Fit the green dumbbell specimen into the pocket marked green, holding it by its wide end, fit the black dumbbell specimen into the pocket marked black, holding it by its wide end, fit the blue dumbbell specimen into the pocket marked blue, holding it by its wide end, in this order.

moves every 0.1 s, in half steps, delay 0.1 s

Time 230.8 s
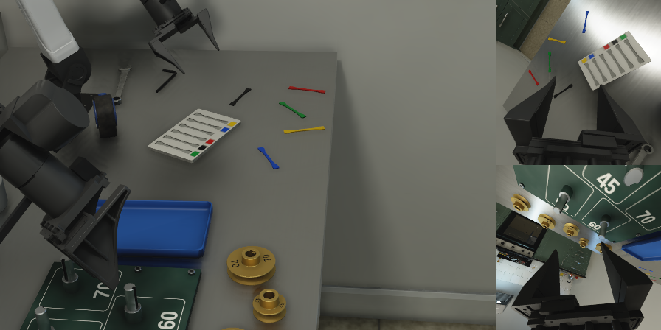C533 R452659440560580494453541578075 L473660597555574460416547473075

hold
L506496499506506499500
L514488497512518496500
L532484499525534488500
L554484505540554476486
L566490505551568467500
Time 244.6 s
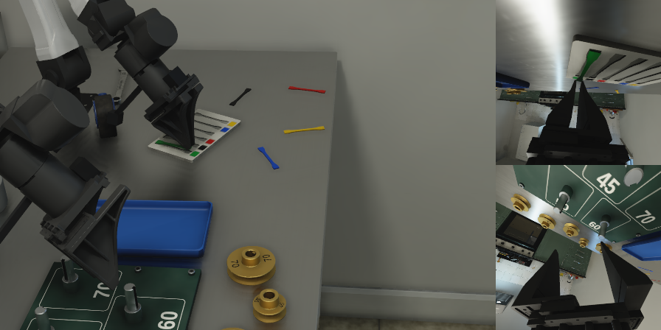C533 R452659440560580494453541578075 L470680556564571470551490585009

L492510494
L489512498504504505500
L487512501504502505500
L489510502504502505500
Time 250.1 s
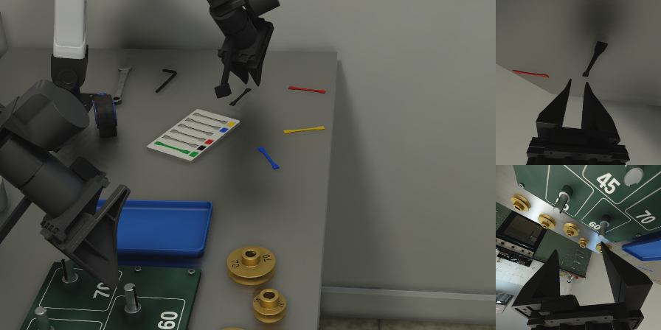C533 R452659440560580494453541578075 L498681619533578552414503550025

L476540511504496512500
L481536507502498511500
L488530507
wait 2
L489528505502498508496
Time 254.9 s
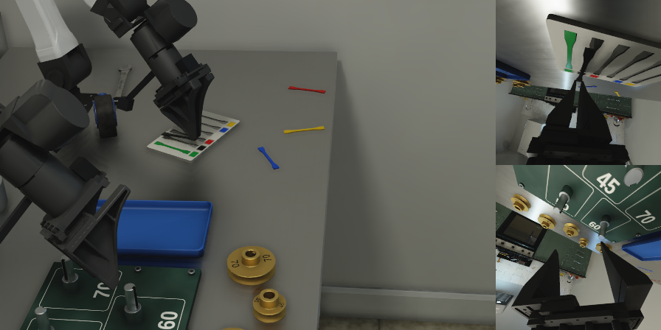C533 R452659440560580494453541578075 L473678560556572459558501581009

L497516501499510502500
hold
hold
L498510499
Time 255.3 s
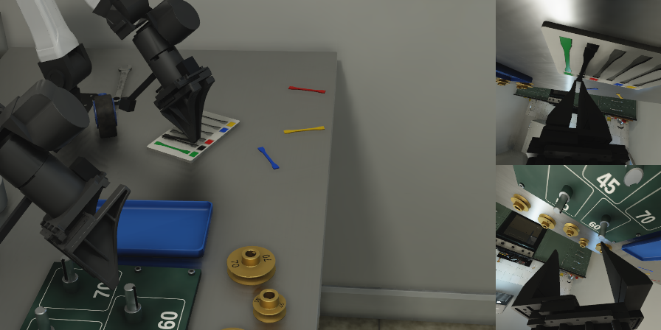C533 R452659440560580494453541578075 L473680560554572457561501579009

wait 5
L507496497498500499500
L515484496498500496500
L518480495
hold
hold
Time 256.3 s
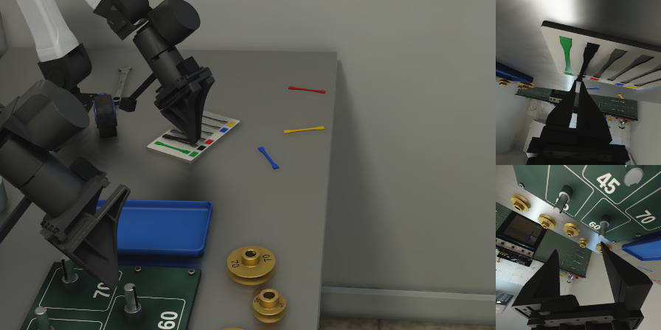C533 R452659440560580494453541578075 L473680560554572457562501579009

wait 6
L495504504501500503500
L487514508502500504500
L484516509
hold
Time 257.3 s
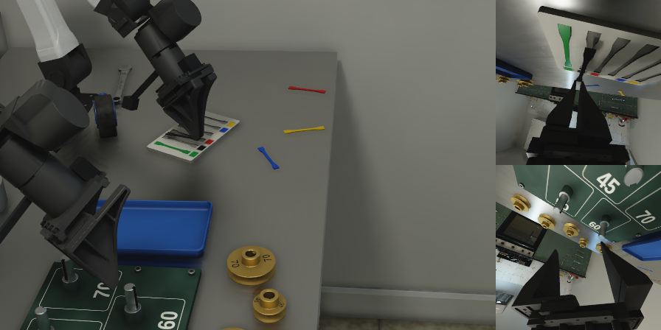C533 R452659440560580494453541578075 L474678560555571456561501579009

hold
hold
L494504506501500503500
hold
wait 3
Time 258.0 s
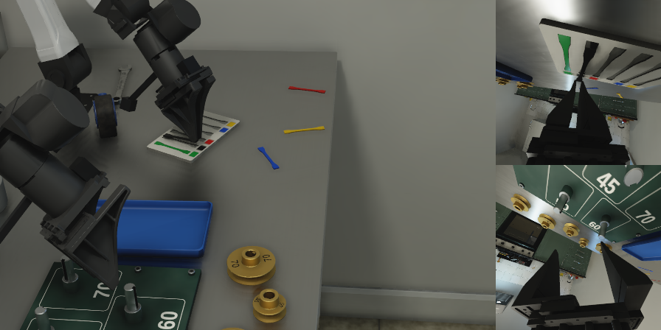C533 R452659440560580494453541578075 L473679560554572457561501579009

L492512504502500504500
L494518506504500508500
L494520508504498508500
L497520512504496508500
L496518514504496508500
L492516516504496508500
hold
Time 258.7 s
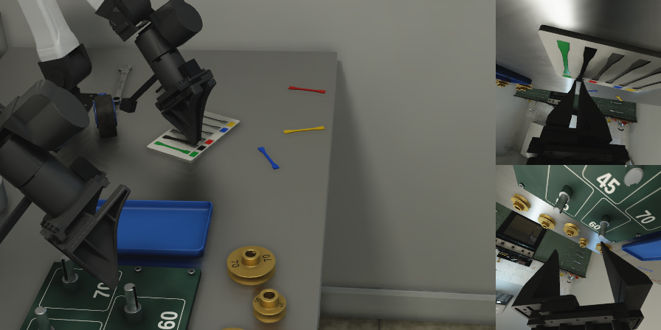C533 R452659440560580494453541578075 L473681561553573458561502579009

L489516512504498508500
hold
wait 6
L490518508504500508500
L489522505505500511500
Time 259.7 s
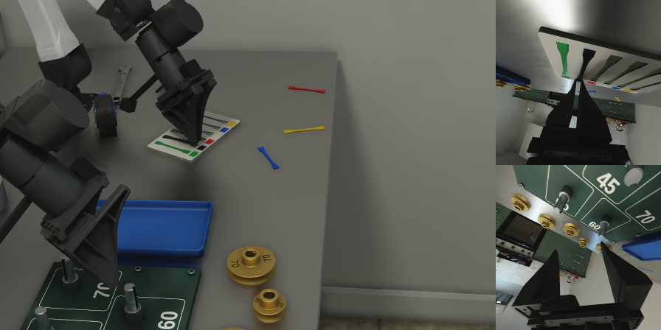C533 R452659440560580494453541578075 L473681561553574458560502580009

L489526505
L489522505503500509506
L496506502501500503500
L500496500499500497500
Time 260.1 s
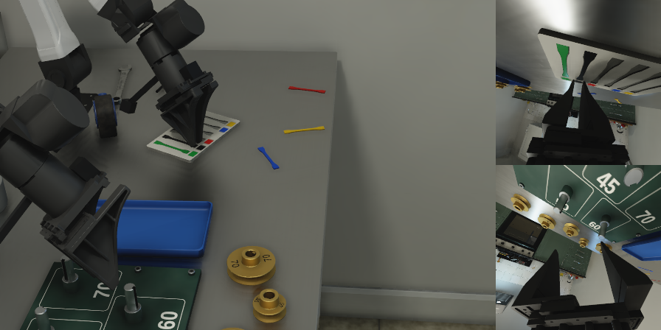C533 R452659440560580494453541578075 L472682561552575458560503580015

L503494499
hold
L502494501
hold
L503492499
L509484494502506501500
L521474487503512502500
L544466474506524502500
L567464460507536500510
L580474455510544499500
